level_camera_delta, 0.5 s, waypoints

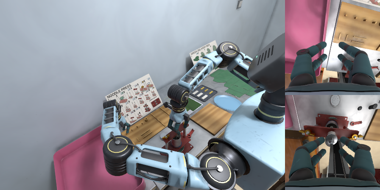R 88 580 443, 0 100 0, 76 0 65, 36, tips 18 -26 131, 19 26 131, -19 26 131, -19 -26 131. L -241 657 508, 0 100 0, 70 0 71, 28, tips 18 22 131, 19 -22 131, -19 -23 131, -19 23 131. Base. Camera 832, -11 61 79, 98 17 0

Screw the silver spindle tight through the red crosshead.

R505500521500360500499t500500500i500500500m500500500r500500500 L500500500500500500501t500500500i500500500m500500500r500500500 B500500500
